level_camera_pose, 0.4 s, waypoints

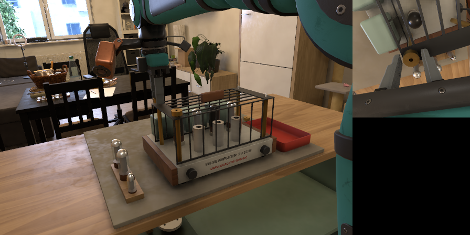R -62 184 663, 0 100 -1, 32 -1 -95, 34. Camera 399, -2 35 94, 100 6 0
R485546416500600499532499405034

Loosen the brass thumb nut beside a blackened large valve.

R485546416500600500432500426034
